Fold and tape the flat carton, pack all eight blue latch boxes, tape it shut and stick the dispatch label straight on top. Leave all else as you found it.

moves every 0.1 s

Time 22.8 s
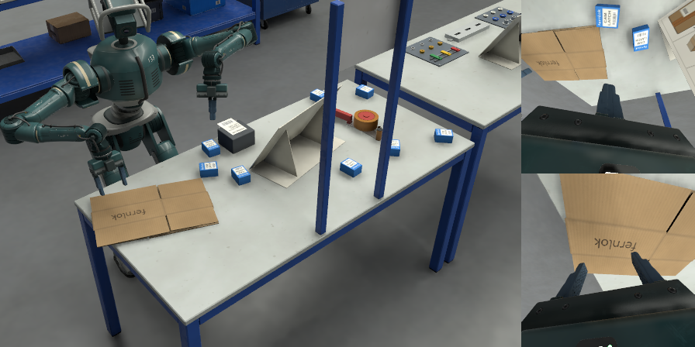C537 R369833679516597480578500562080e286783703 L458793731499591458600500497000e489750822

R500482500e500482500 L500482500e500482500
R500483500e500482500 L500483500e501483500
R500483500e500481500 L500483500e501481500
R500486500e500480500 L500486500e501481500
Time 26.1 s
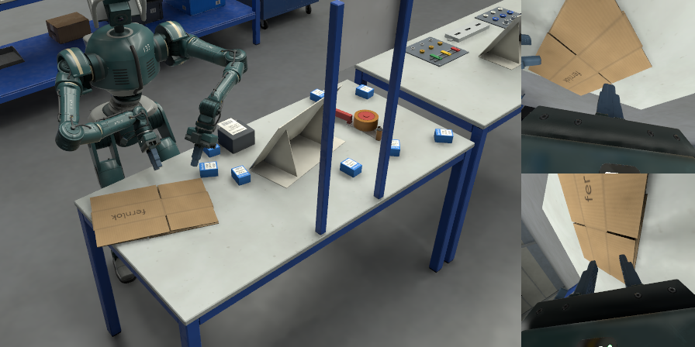C537 R401839717534571438466571562040e331787697 L438822695470586459581500441000e478765787

B490481439
B490483444
B492486455
B496492472
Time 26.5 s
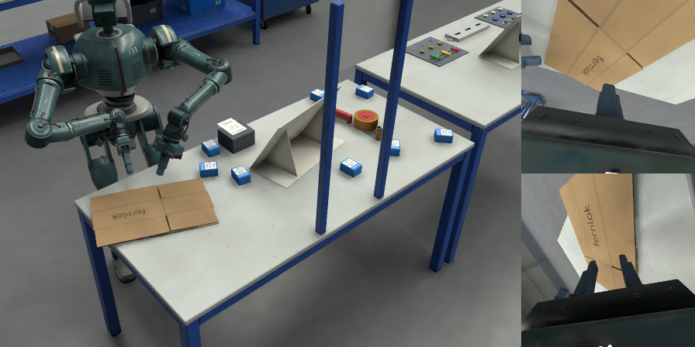C537 R378839711525571434476571566040e304787703 L411822684465587465571500429000e464765768

hold
hold
hold
hold
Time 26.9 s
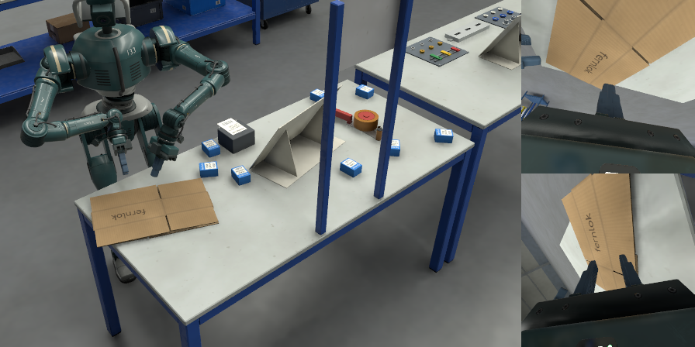C537 R374839711523571433478571567040e301787703 L406822683464587466569500427000e463765766

hold
hold
hold
R500509500 L491519494
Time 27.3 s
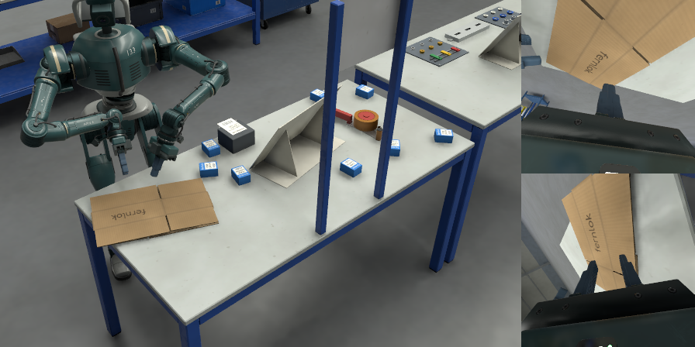C537 R374840711523571433478571567040e301787703 L406823682463586465569500427000e463765766

R501518500500501500500 L481538488500501500500
R501523500500502500500 L476547486
R501523500 L478545486500501500500
R501522500500501500500 L479544487500501500500e471524484
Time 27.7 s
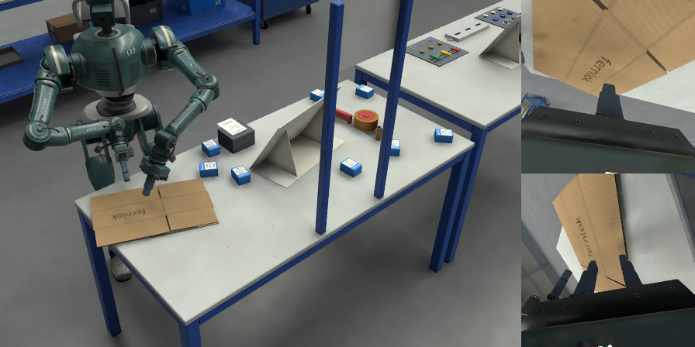C537 R375849711521571432479571567040e303792705 L396842677463587467567501426000e453776760

R501521500500501500500 L480542488499501500500
R501520500500501501500 L484537490499501500500
R501519499 L490532494
R501518498e503505502 L495525496
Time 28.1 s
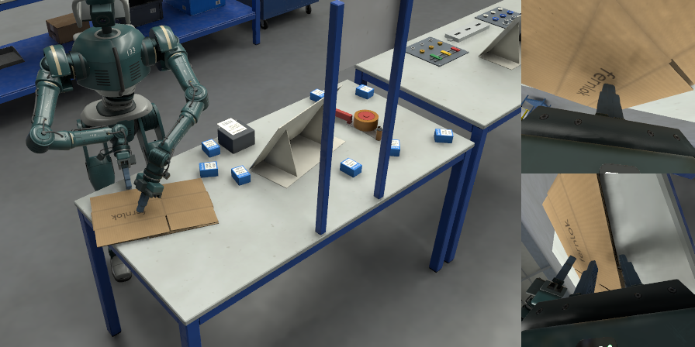C537 R375858710520571432479571568040e304797707 L390857673462587467566500425000e442785756

R500516498 L498520498
R500512498 L500512499
R500513498501500500500
hold
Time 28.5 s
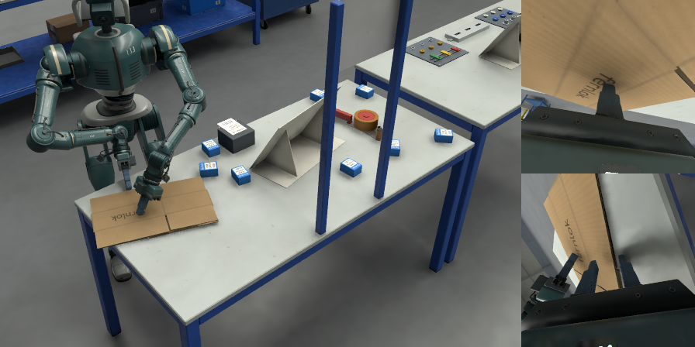C537 R375858710521570431480572567037e304797707 L390859673462586466566499425000e440788756

hold
R502506492 L501508500
R504501487 L501506500
R505500485 L501505500
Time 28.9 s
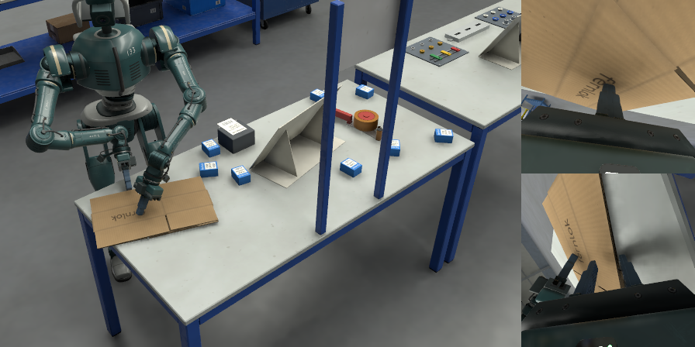C537 R376858708520571433479570568040e304796707 L390859673462586466566500425000e440788756

R504498488
R502495493496500498500
R502491493491500497500
R502488493488500496500
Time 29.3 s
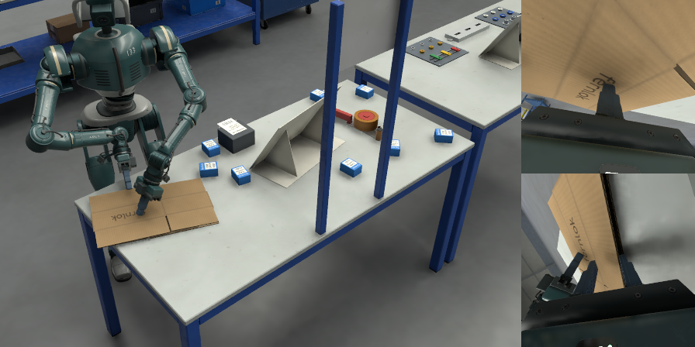C537 R376856706522565428481576563040e304796706 L390859672462586466567499425000e440788756

R503485491486500495500
R504484488485500495500e508498500
R504485487485501495460e509497499
R503492491490501497500e506500500
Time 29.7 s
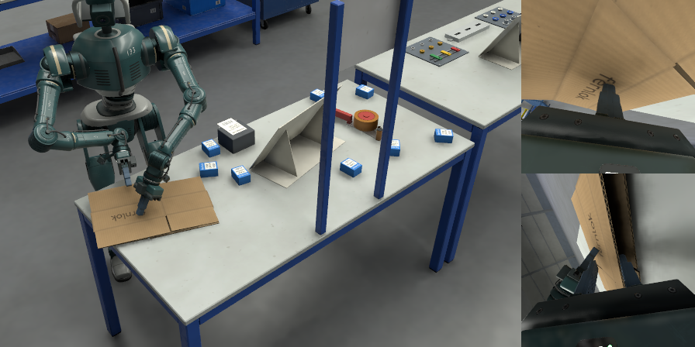C537 R377851702525549416486587547034e307796706 L390858672462586465567499425000e440788756

R501501497
R500506500498500499500
R500506501
R500503500
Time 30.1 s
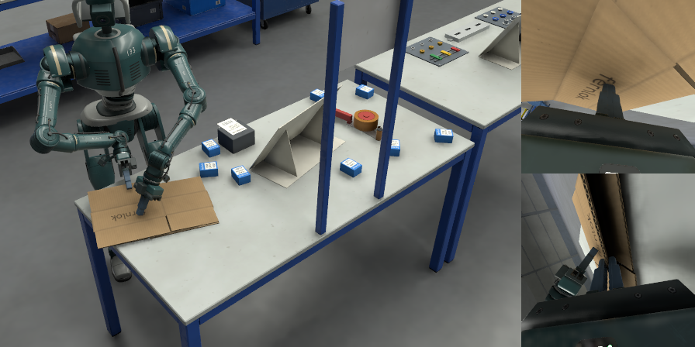C537 R377852703526546415487589544003e308798707 L390859672462586465567499425000e440788756

hold
hold
hold
L504492504
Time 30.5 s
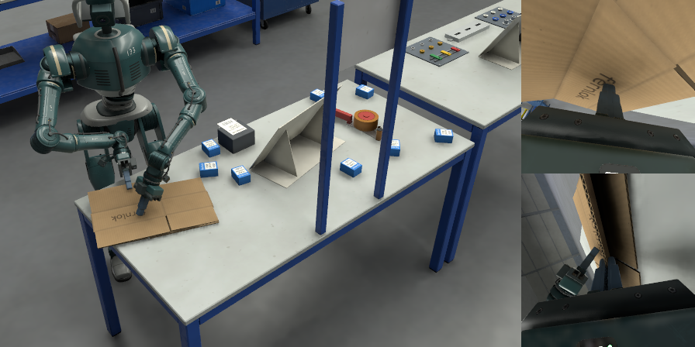C537 R377853703526546415487589544002e308798708 L390859672462586466567499425000e440788756

R500499500 L509479506e515482501
R499492503505500502500 L514469504500501501500e520479504
R498482506508500503500 L515471505
R498475508510500503500 L518474505499502502500
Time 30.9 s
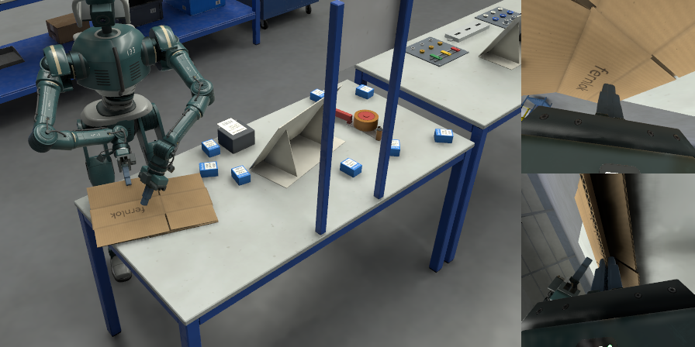C537 R377847704524551418485586549002e307795707 L396847675461586466566500425000e448781757

R498472507511500503500 L520476505497503504500
R498470506511500503500 L524479505496504505500
R499468505512500503500e494479493 L526481506496504506500
R500466502513500504500e494475492 L527483507496505506500
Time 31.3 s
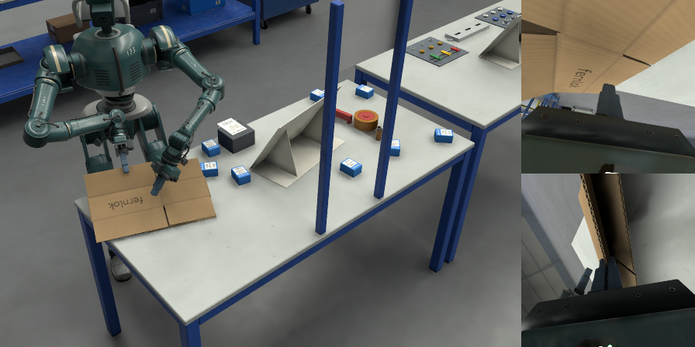C537 R376834707522565427481576562002e304788704 L406838677453581464561501421000e458779764

R501465498513500504500 L527484507496505506500
R502465495514500504500 L528484506496505507500
R502465493514500504500 L528483507496505507500
R503466490514500504500 L528483507496505507500
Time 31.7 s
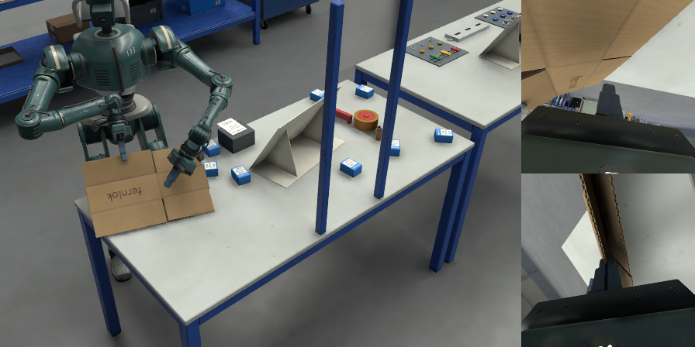C537 R377819704517580442476560576002e301778701 L418831680443573463555501417000e465781772

R503467487514500504500 L528484507496505506500
R502469484514498504500 L528484506496505506500e509500512
R501470481513497504500 L528483507496505506500e508499510
R502472478513496504500 L528483507496504506500e507500510
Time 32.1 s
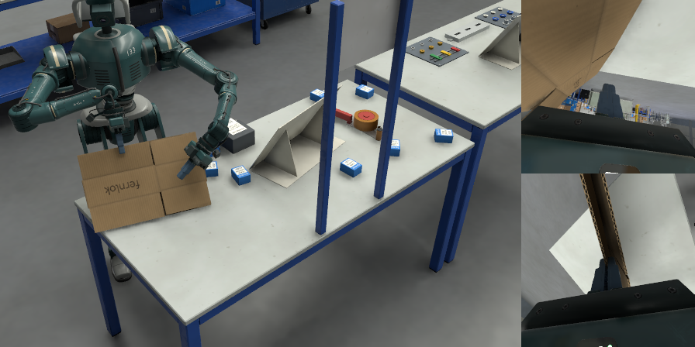C537 R377806697513591460470542586002e298769700 L430824682434566464549501413000e470782777

R505475476513496504500 L527484508496504506500e506500509
R507479473512497504500 L527486510496504506500e506500509
R508482472511497504500 L526487513497504505500
R508484473510497504500 L524491517498503503500
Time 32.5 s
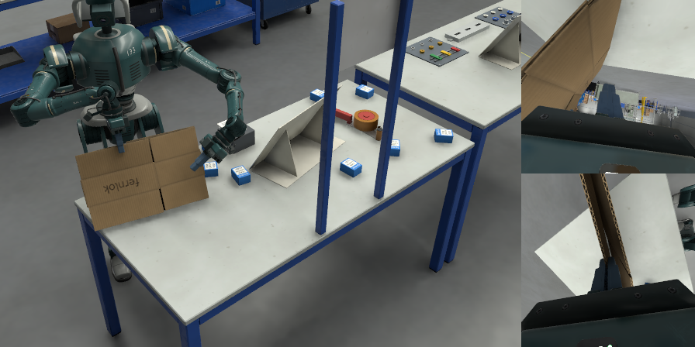C537 R380797686508597479463522590002e301764700 L442818687427558464544500410000e473782781

R508487473510497504500 L521493519499501502500
R509491474509497504500 L513497514
R510495475508498504500
R510497475507498504500 L500501500500501500500
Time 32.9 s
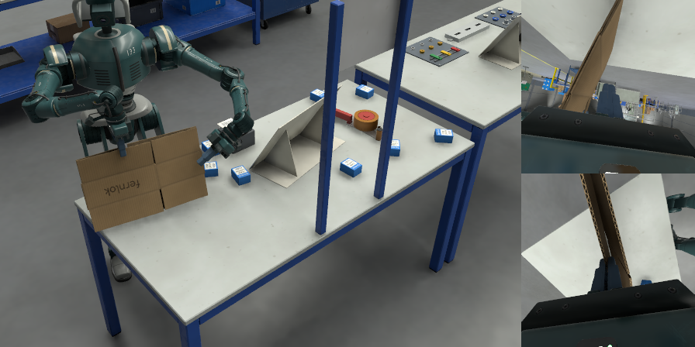C537 R384794675502600494458506591002e312761700 L446817692426557464544500410000e476782786

R509498477507498503500
R506499486504499502500
hold
hold
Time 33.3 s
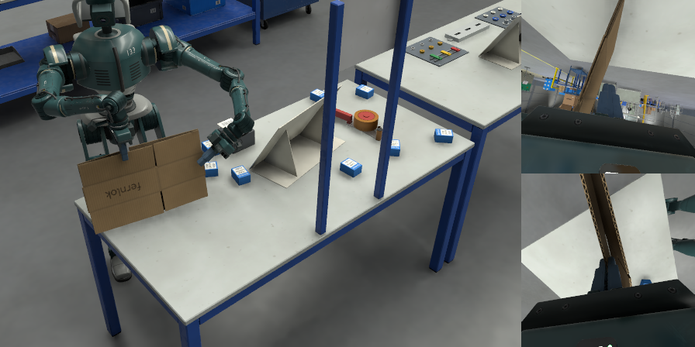C537 R386793670500600499457501590002e320759702 L446817692426557465543500410000e475782785

R499500500500500499500
R500500500
L498500502
R498500501 L492500513
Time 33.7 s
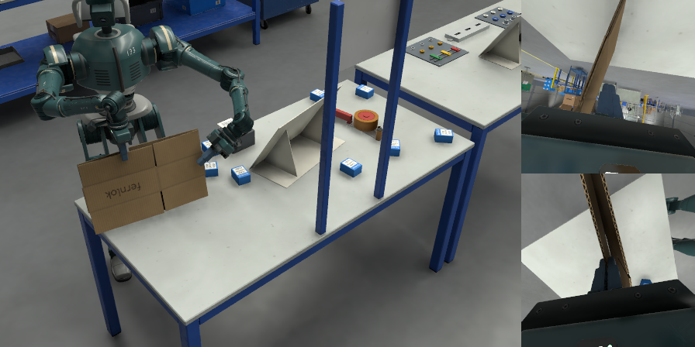C537 R386793670500600499457501590002e320759701 L446817692426557465543500410000e475782785

R496500501 L486500523
R493501499501500500500 L480501527e514498531
R492502497 L476502526
R494504497500500500500 L475504525500499500500
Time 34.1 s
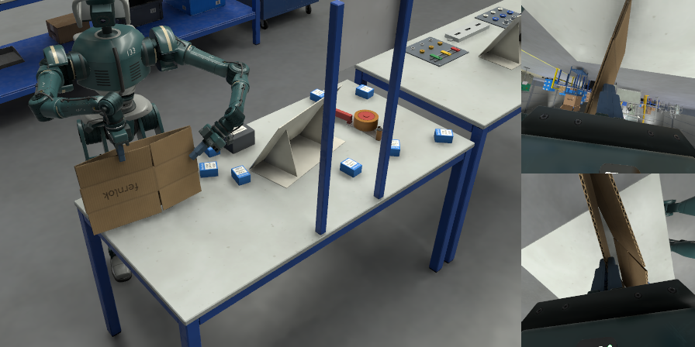C537 R383794670501600501455499589002e317760701 L437817703426557464544500410000e481782797

R497504498 L476504524
R500504500 L476504525500499501500
R503504501499501501500 L476504525500498501500
R506503503499500501500 L476503524500496500500
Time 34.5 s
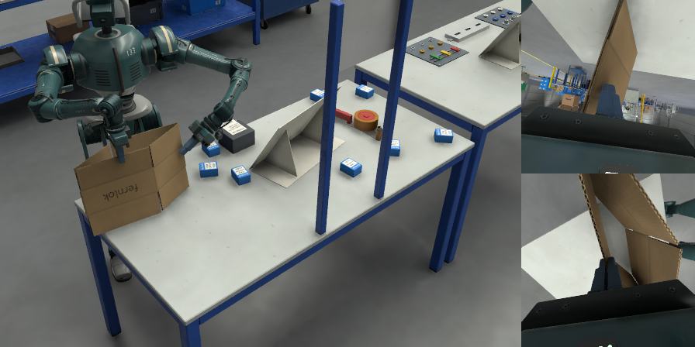C537 R384796671500600501454499589002e317761701 L427819714428557461547500412000e484783807

R510502505 L476501524501495500500
R514501507498501500500 L475500523501495500500e504492517
R517501509498500499500 L474500522500494500500e504491517
R522500512499500499500 L474500519500493500500e503493513
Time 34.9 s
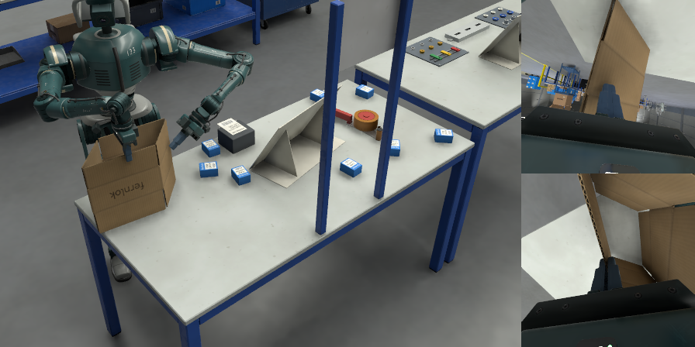C537 R390796674500600501451499587002e321760702 L417820723432558454555499417000e486780815

R527500515 L474500517500493501500e501495507
R530500517499501499500 L478500511500493501500
R530500518 L482500507500494500500
R529500519499500498500e521496508 L489500504500496500500
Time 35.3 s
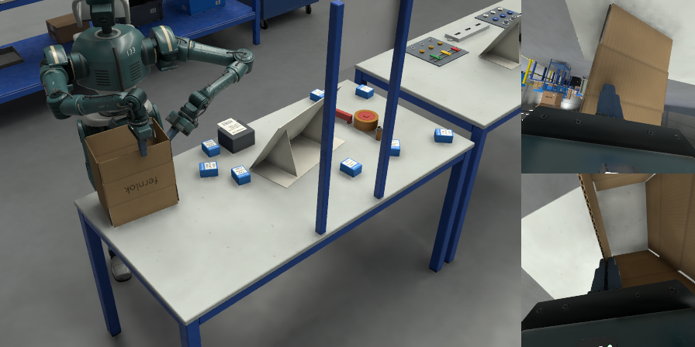C537 R402797682499600501450499587002e332760705 L408819728437557448563499422000e486778817

R529499520e520496509 L495500505
R527499523e519499509 L500500506501499500500
R525500526500500499500e518500509 L502500506
R522501528501499499500e516499508 L502500507500499500500
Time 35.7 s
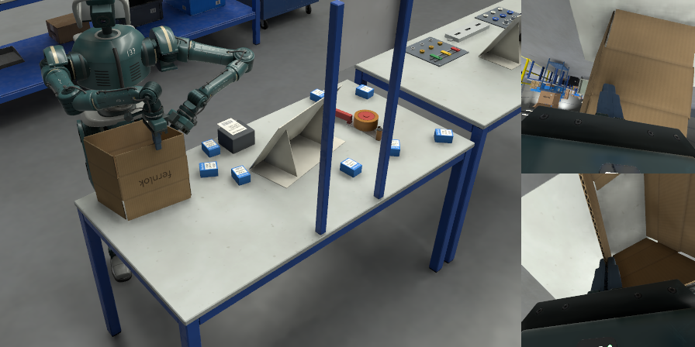C537 R413796691499600499450500586002e341759709 L408819730438558447564500424000e487778819

R520500529 L501500508
R517501531 L501501508
R515500531 L501500507
R512500527 L500500506
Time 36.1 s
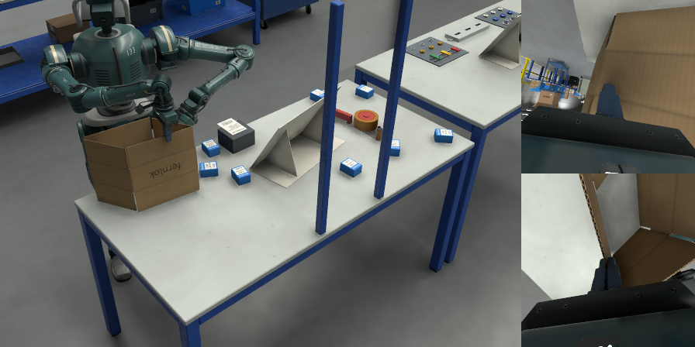C537 R420797704499600499449500586002e346758712 L409819734438557447565500424000e487776822

R509500521 L500500505
R506500517 L500500503
R504499514 L500500502
R503499512 L499500502
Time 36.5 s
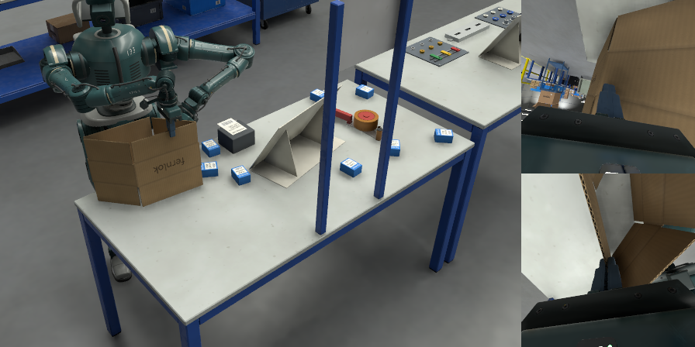C537 R422796711499600499449500586002e348759713 L409820735438557447565500424000e487776824

R503500508 L499500502
R500500496 L499500498
R496501482 L499500494
R492500472501501499500 L499500492
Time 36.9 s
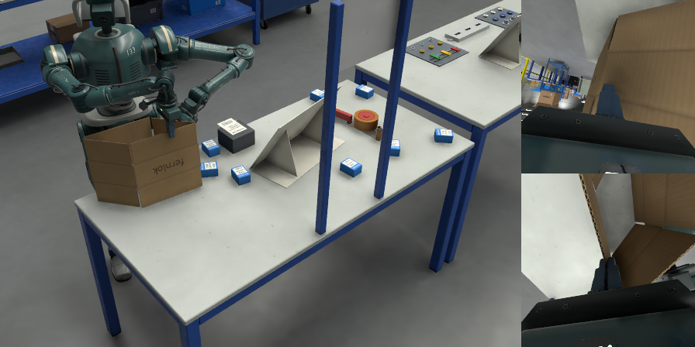C537 R421797707499600500449500586002e348759713 L409820734438557447565500424000e487776823

R490500471 L499500493
R488500472 L499500493
R486501473 L499500493
R484501474 L498500493
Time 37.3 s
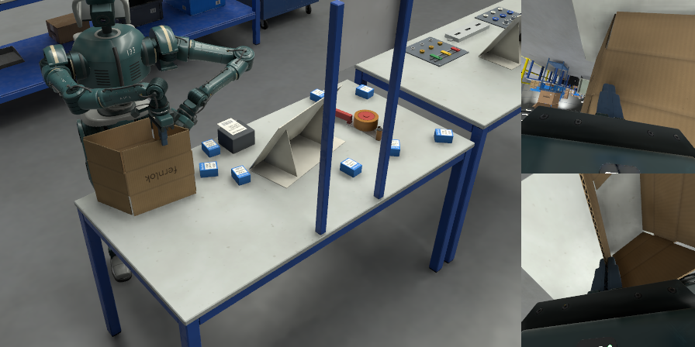C537 R415796695499600500449500586002e344759711 L408820731438557447565500424000e487777821

R483502475 L497500494
R483502477 L497500494
R484503478 L497500495
R486503481 L497500496
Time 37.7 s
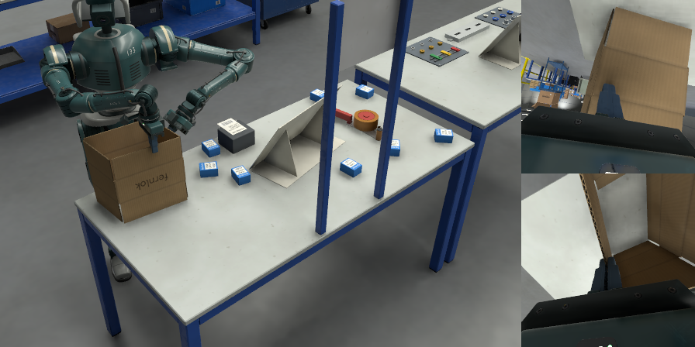C537 R408797686499600500449499586002e339760708 L407819729438557447565500424000e486778818

R487503484e488498494 L498500497
R488503487 L498500498
R489502488 L499500499
R494502491 L503500502
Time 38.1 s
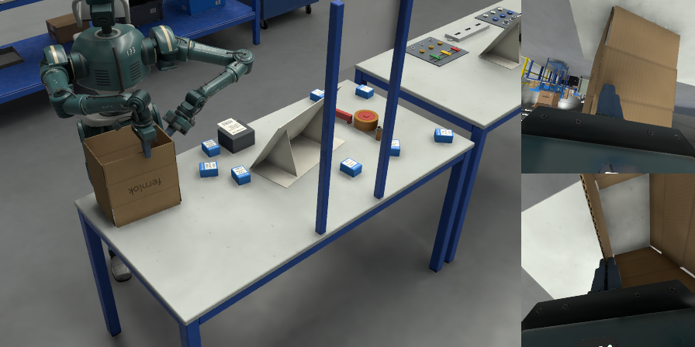C537 R403798680499600500449499586002e334759706 L406819728438557447565500424000e486778816

R499502494 L506500504
R502502498499500499500 L505500504
R501502500
hold
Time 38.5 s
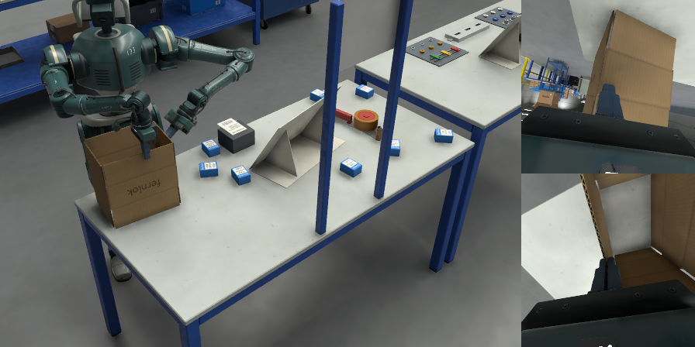C537 R403799680499600500449500586002e334759706 L408819730438557447565500424000e486777819

hold
R500502499500500499533
hold
hold
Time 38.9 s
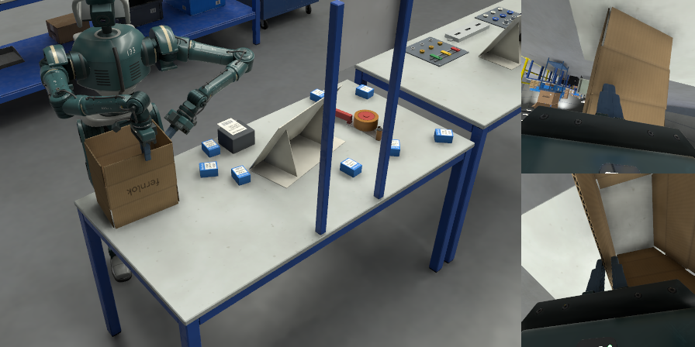C537 R403799679500600500449500586017e334760705 L408820729438557447565500424000e486778818

hold
R501499501
hold
R500497500 L502499500
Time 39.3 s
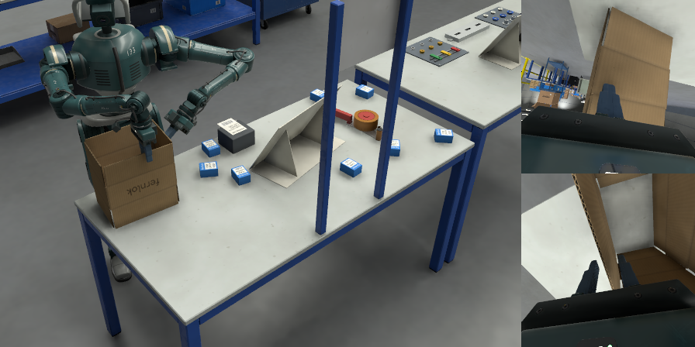C537 R403799679500600500449500586035e334760705 L408819729438557447565500424000e486777818

R499485500 L507492502502500498500
R497473500500500500505 L513485503504501496540
R488472499501500498500 L514482501505502493500
R476480497503500496500 L513483496506503491500
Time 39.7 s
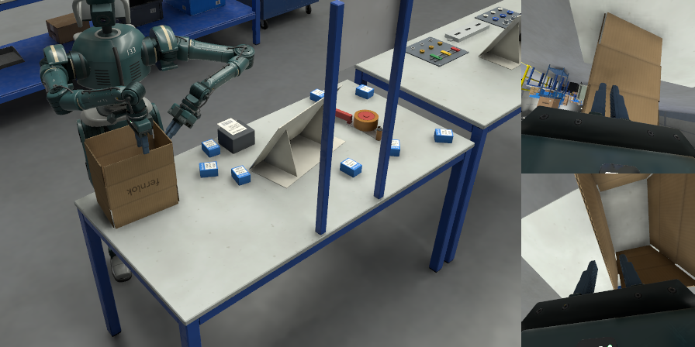C537 R400789679502600501449501586040e332756705 L413813730441565451563499423014e487774819

R461489493504500494500 L510483492507504490500
R451496493505500493500e441502486 L509483490508504490500
R447499493505500493500e435502491 L509483490508503490500
R446499494505500492500 L510483490507503489500e496484473
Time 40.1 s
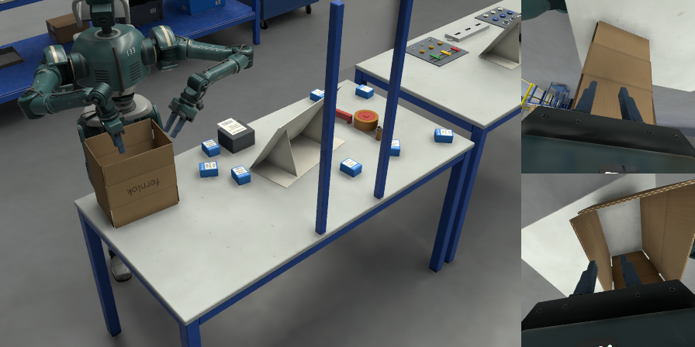C537 R379787676512599507449501586040e309757700 L417806726450578462559499419040e486769810

R446499493505500492500 L510483491507504489500e496483475
R447499493505500492500 L510483491508504490500e495483474
R447500493505500493500 L510483490508503490500
R449502493505500493500 L510482490507503489500
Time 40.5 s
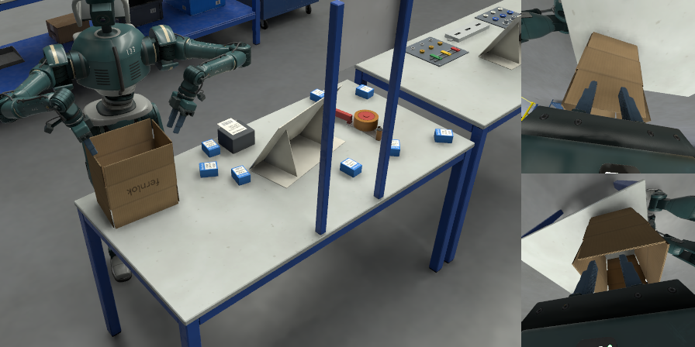C537 R357787674524596513449501586040e285761702 L421798722461588474554499416040e484762800

R458512495505500494500 L510483491507504489500
R470520496503500496500 L509484491507504490500
R485515498 L506490494505502494500
R495505499 L503496498
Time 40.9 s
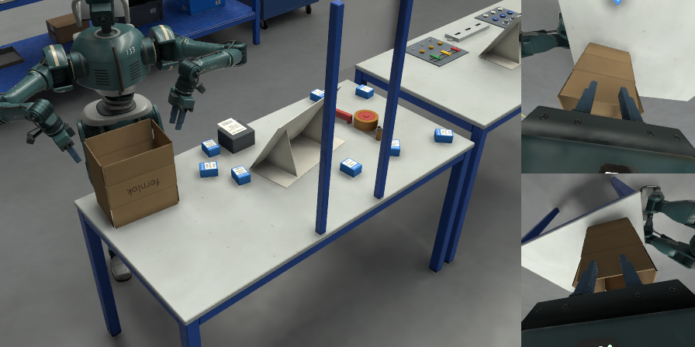C537 R346793672529594517449501586040e273766707 L424793719470594483551500414040e480756791

hold
R500500500501500500500
hold
hold
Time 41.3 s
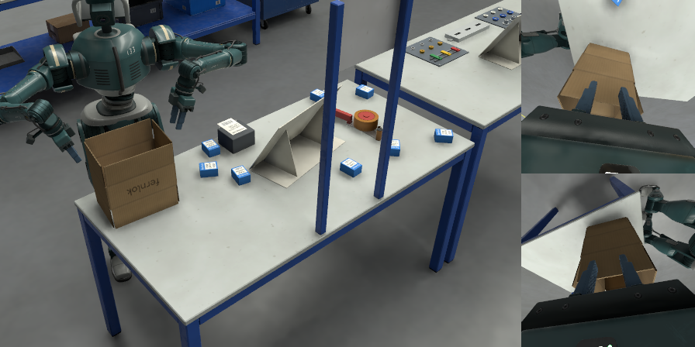C537 R346793672530594517449500586040e273766707 L424793719470594483551500414040e480756791

R514512510500499500500 L486511494
R526521518 L473521489500499500500
R526518517 L473518488
R519507512499500501500 L480507490501499499500e490497483
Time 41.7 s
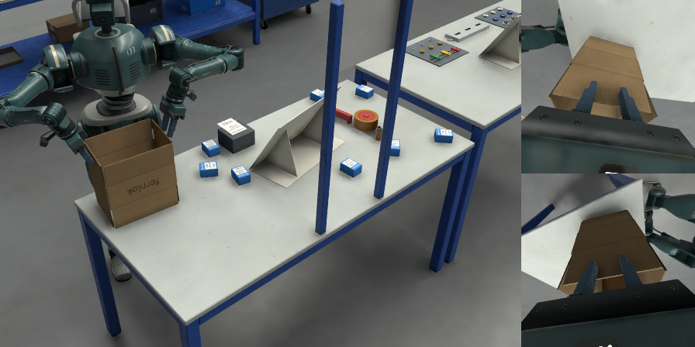C537 R354799678529594518449500586040e276769706 L415799715471594483552500414040e477758784

R515501510 L484501491
R515500509499499501500 L485500491500500498500
R515502509499500502500e508495497 L486503491501500498500
R515505509499500502500e509498497 L486505491501500498500
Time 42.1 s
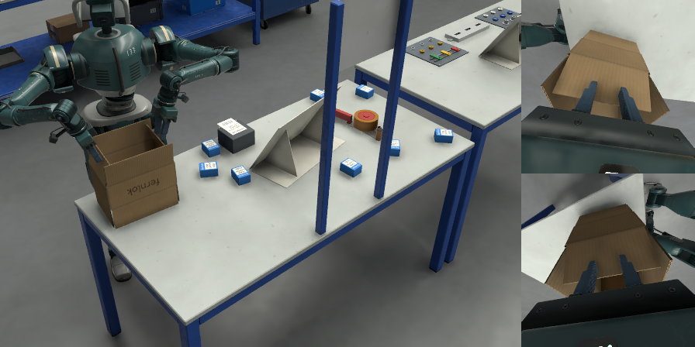C537 R360800682526595516449500586040e280769704 L409800711474595484552500414040e472757778

R514507509499500501500e510502497 L486506491501500499500
R514508509499499501500e510501497 L486507491501500499500
R513510509499499502500e511502497 L487510492501500499500
R512511508499500502500e509505498 L488511493500500498500
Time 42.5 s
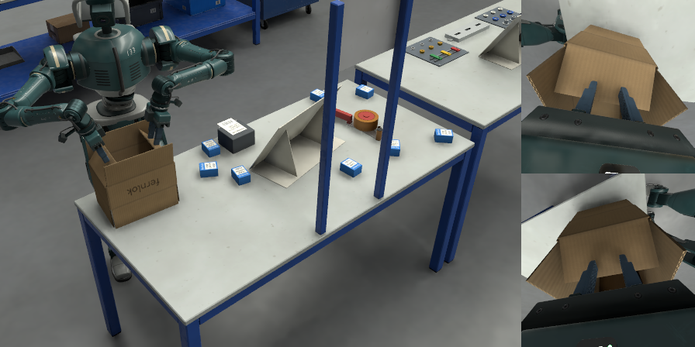C537 R366803685523596514448500585040e284769703 L404803708476596486552500414040e468757772

R511513507499500502500e509504498 L489512493500500498500
R510514506499500502500 L489514494501500498500
R509515505499500503500 L491515495502500497500
R508516505498500503500 L492516495502500497500
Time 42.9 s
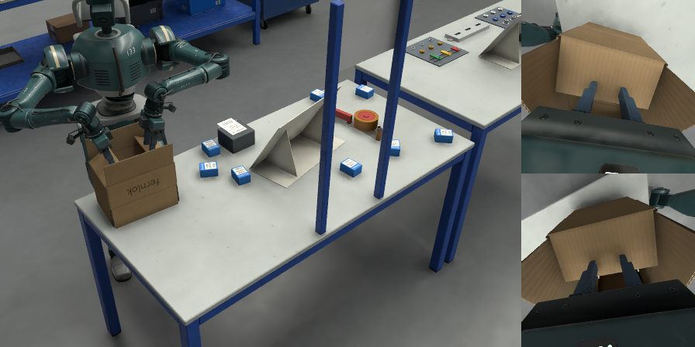C537 R369808687519597512448500586040e287771702 L400808706480597488551500414040e463758767

R506517504497500504500 L494517496503500496500
R505518503497500504500 L496518497503500496500
R503519502497500505500 L497519498503500495500
R501518501497500505500 L499518499503500495500
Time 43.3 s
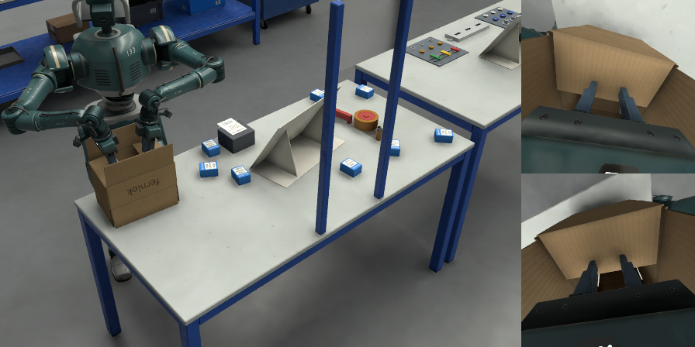C537 R371815689513599507448501585040e291773702 L399815705487599492552500414040e459759763

R501512500 L499513500
R500506500 L500506500501500499500
hold
hold
R498511498498500503500 L502511502502500497500
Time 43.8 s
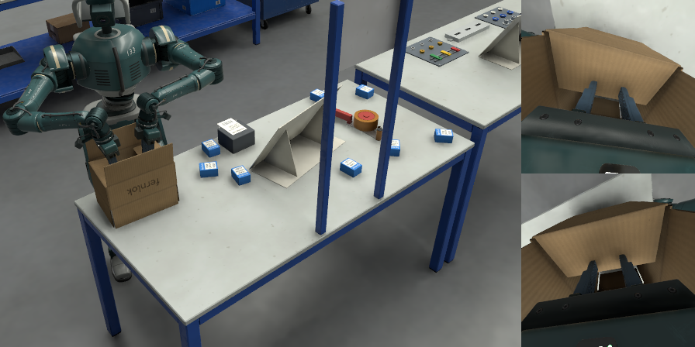C537 R371817689511599506448501585040e292773701 L398817705489599493552500414040e457760762

R496521497497500507500 L504520503504500494500
R492525495496500508500 L508525505505500493500e493505494
R490523493496500507500 L510523506505500493500e495504496
R487521492496501506500 L513522508504500494500e499505499
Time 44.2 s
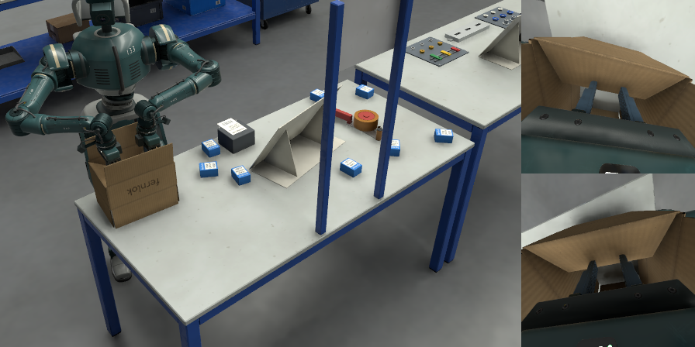C537 R369825687502600501448500585040e294774701 L401825706498600498552500414040e455762760

R485520490497501504500 L514520509503500496500e504505503
R483516489498500503500 L517516510503500497500
R484511490498500503500 L516511510502500497500
R497499498499500500500 L503500502501500500500
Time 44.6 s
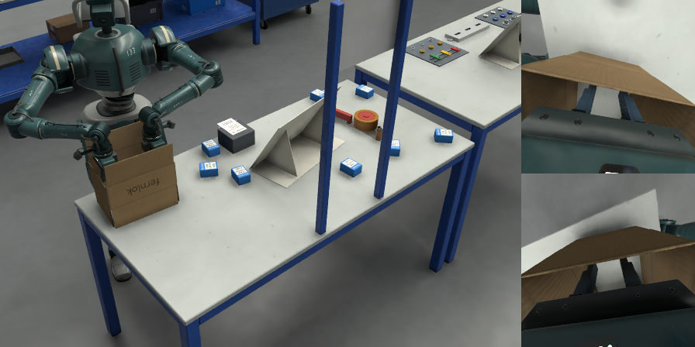C537 R363831684496600498448500586040e291777702 L407831710503600502551500414040e457763761

R512488507501500497500 L489488492499499503500
R519478511503500495500 L482478488497499505500
R517473510504500494500e505490498 L483473490496500506500
R513465508505500492500e501486498 L488465493495500508500
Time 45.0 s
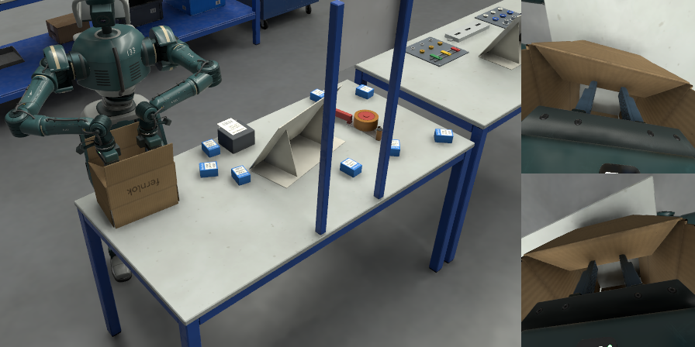C537 R369824687503600501448500586040e293775701 L401824706497600498552500415040e455761760

R508457505506500491460 L492457495495500509460
R505450502505500493500 L495450497495500507500
R505450500504499494500 L496450500496500506500e506478508
R509455497504499493500 L491456504495500507500
